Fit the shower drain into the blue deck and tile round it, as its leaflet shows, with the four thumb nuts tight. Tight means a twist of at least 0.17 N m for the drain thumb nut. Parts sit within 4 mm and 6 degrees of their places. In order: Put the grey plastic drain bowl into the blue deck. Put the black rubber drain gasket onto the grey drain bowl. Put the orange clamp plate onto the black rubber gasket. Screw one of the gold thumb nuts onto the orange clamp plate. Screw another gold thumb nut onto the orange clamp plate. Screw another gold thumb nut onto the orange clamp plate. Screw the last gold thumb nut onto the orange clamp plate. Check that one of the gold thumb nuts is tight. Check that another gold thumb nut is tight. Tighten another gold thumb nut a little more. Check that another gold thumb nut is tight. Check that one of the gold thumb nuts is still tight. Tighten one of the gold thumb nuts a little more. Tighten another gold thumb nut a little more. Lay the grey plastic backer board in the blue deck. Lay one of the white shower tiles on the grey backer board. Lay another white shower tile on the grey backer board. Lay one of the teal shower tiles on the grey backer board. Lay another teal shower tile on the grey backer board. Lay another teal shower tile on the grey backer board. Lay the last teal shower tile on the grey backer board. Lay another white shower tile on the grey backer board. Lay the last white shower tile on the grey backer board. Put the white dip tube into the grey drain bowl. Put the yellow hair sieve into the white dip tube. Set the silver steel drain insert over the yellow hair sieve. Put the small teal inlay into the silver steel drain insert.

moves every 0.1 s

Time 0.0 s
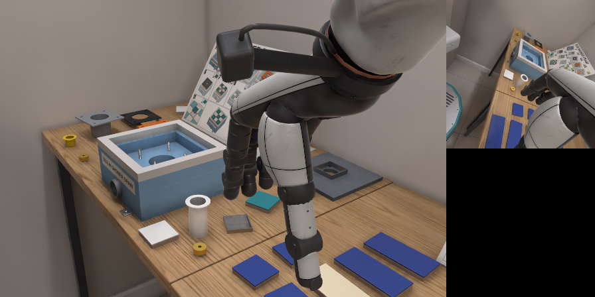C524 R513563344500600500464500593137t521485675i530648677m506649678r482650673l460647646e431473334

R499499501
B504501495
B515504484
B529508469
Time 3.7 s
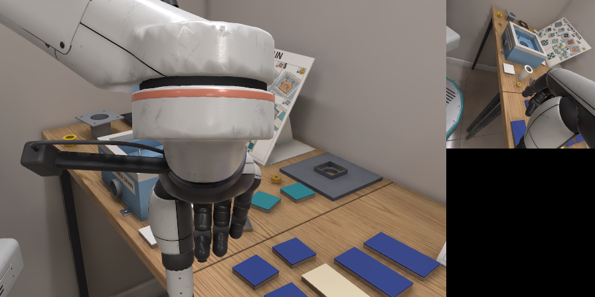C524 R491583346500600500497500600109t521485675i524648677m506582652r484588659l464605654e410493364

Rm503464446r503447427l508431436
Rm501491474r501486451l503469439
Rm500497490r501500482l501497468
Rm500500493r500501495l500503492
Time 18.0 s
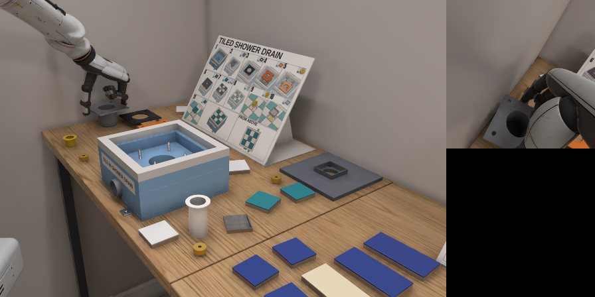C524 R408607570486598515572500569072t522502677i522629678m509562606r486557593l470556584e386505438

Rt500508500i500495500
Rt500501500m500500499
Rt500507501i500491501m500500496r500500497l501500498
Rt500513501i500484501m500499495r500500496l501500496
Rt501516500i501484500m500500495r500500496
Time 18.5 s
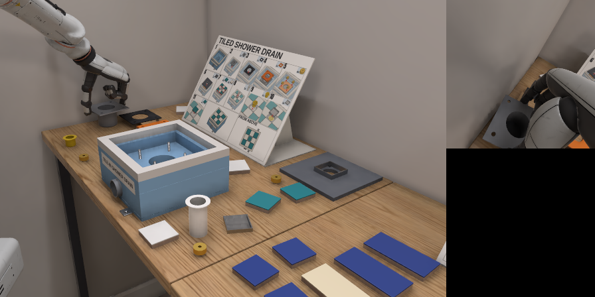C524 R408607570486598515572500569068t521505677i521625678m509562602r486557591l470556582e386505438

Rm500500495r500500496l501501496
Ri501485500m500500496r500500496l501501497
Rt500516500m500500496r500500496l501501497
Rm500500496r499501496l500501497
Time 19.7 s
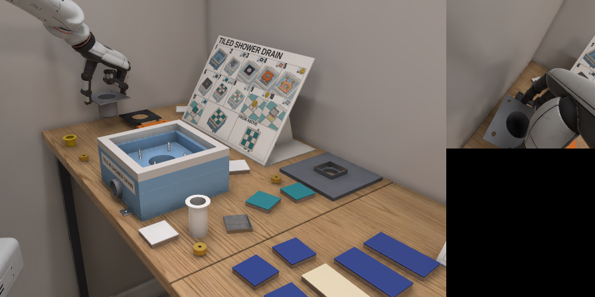C524 R411595565486598515573499568068t521505677i521625678m509564590r486560580l469559572e386500431

R523477456500501500500
R525485453499501500500
R525487452499502500500
R525488451
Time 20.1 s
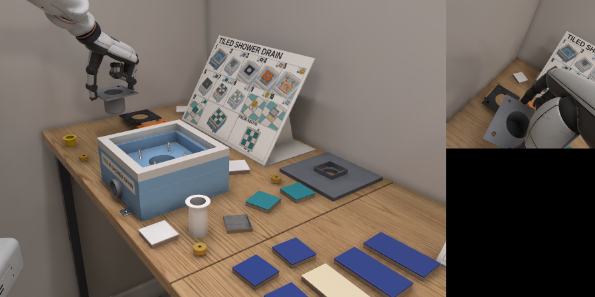C524 R422587546487598516575499567068t521505677i521625678m509564589r485561579l469559572e387491414

R525489452499502500500
R526489452
R525488453499502500500
R525488452
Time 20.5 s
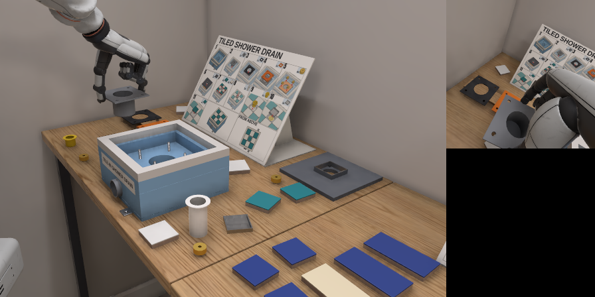C524 R432583528487598517576499565068t521505677i521625678m509564589r485561579l469559572e385487398

R525488452498502501500
R526488451498502501500
R526488451499502500500
R525489452499502500500
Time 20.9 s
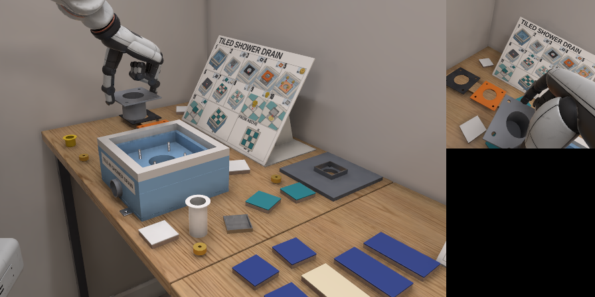C524 R445577506487598518578499563068t521505677i521625678m509564589r485561579l469559572e380485384

R526488452498502500500
R526488453498502500500
R526490451499502500500
R525497453499502500500
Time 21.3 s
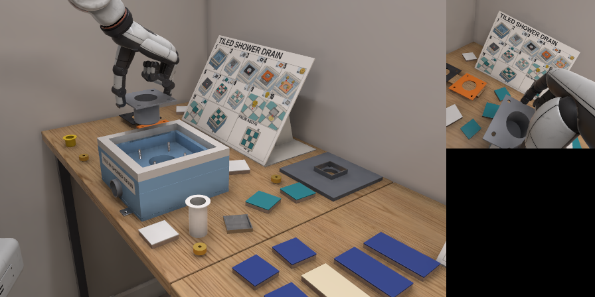C524 R457572485487598518580499560068t521505677i521625678m509564589r485561579l469559572e373486376

R524508455498502500500
R519525466498502499500
R512540478499502500500
R505538490499502500500
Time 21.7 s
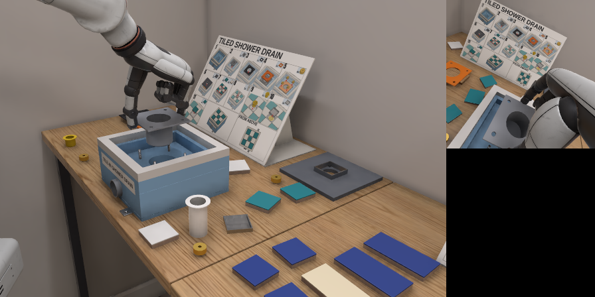C524 R465582471487598518581500558068t521505677i521625678m509564589r485561579l469559572e372486376

R502528496
R500514499
hold
hold
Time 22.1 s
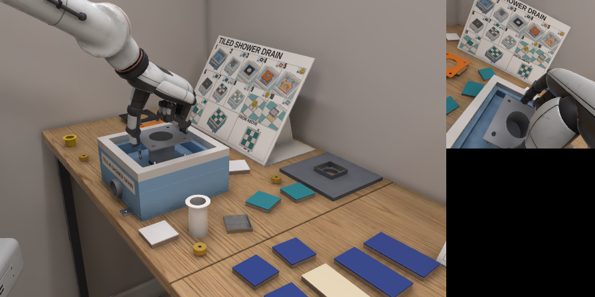C524 R466589470488598517582500557068t521505677i521625678m509564589r485561579l469559572e374485378

hold
hold
hold
R499500501
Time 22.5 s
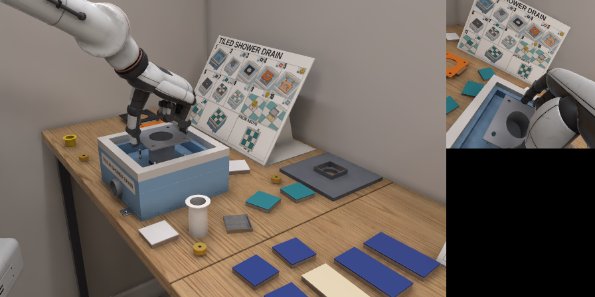C524 R466589470488598517582500557068t521505677i521625678m509564589r485561579l469559572e374485378

hold
hold
hold
R500501500
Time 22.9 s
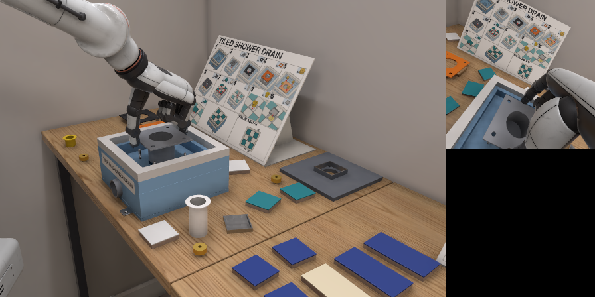C524 R466590470488598517582500557068t521505677i521625678m509564589r485561579l469559572e374485378

R500502500499500500500
R500504501498499499500
R500504501
R499505500
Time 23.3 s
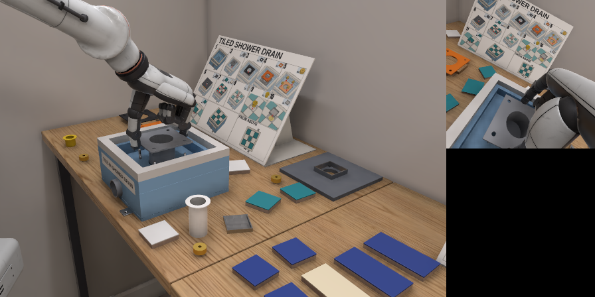C524 R466592470489598515581500558068t521505677i521625678m509564589r485561579l469559572e375485379

R499505499
R500505500
R500504500
R500504500
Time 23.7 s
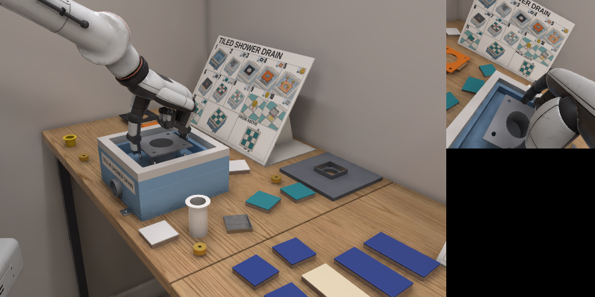C524 R466594470489598515581500558068t521505677i521625678m509564589r485561579l469559572e376485380

R500504500
R500505500
R499505499
R499505499
